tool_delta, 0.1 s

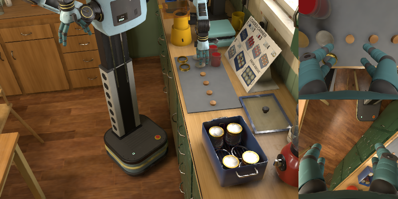R -389 671 1260, 0 100 0, 77 0 64, 112, tips 19 -66 131, 19 66 131, -19 66 131, -19 -66 131. L 239 1052 1581, 1 100 -2, 7 -2 -100, 62, tips 19 39 131, 19 -39 131, -19 -38 131, -19 38 131. Base. Camera 2081, -5 65 76, 100 8 0

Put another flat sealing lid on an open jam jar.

R500500500500500500500 L509443530502499501499i500500500m500501500r500500500 B500500500
